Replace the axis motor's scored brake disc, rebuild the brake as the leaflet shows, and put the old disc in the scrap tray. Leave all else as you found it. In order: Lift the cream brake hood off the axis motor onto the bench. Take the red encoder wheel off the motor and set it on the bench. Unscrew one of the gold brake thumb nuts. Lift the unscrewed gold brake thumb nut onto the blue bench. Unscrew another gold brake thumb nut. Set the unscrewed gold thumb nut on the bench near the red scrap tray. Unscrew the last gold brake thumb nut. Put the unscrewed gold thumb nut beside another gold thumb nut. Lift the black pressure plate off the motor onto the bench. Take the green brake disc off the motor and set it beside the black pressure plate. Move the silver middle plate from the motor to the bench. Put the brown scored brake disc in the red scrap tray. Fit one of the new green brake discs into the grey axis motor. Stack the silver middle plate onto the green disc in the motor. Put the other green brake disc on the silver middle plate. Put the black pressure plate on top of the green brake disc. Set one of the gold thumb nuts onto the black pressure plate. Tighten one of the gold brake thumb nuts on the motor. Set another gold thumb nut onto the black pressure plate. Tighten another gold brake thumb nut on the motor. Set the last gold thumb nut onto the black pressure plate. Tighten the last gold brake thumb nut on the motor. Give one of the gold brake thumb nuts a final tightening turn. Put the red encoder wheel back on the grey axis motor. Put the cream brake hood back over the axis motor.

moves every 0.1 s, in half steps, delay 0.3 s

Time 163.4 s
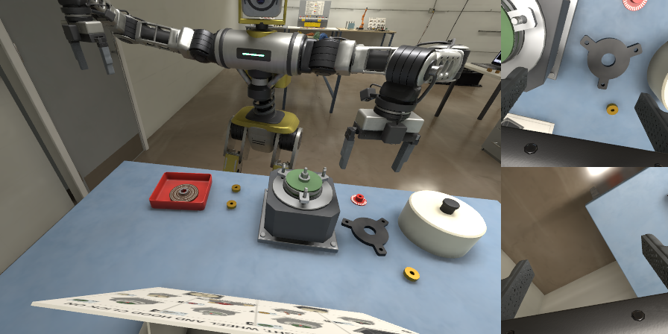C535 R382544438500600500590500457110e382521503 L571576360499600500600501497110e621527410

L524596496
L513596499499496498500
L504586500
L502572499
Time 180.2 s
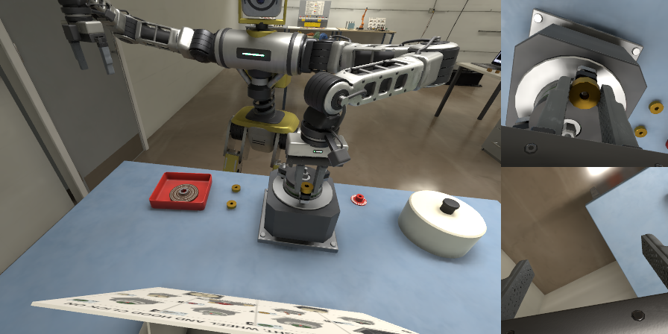C535 R381544438500600500590500457110e382521503 L533585351500600501401500516029e596524386

hold
L501500502500492500500
L500500500500450500500e501490502
L500500500500406500500
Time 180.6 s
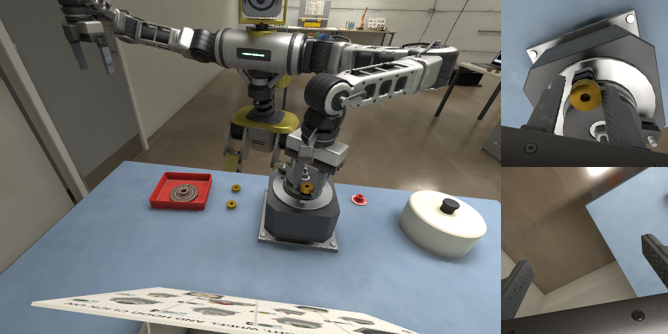C535 R382544438500600500590500457110e382521503 L533585351500600500424500565039e596525386

L498498501500384500500
L500500500503380501500e501494502
L500500500501380502500
L500498500500382500500
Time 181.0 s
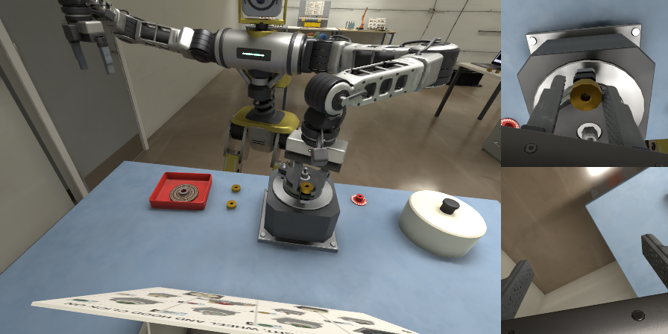C535 R382544438500600500590500457110e382521503 L533585351500600500406500534039e596524386

L500498500502382499500
L500500500502380499500e497492499
L500500500500380500500
L500498500500380500500
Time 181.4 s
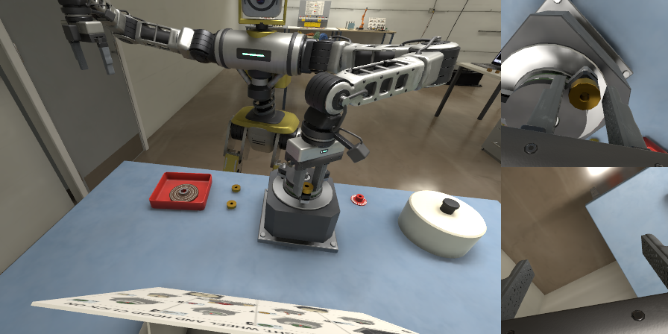C535 R382544438500600500590500457110e382521503 L533585351499600500415499448039e596523386

L500500500502380499500
L500500500502380499500e497492499
L500500500500382500500
L500500500500382500500
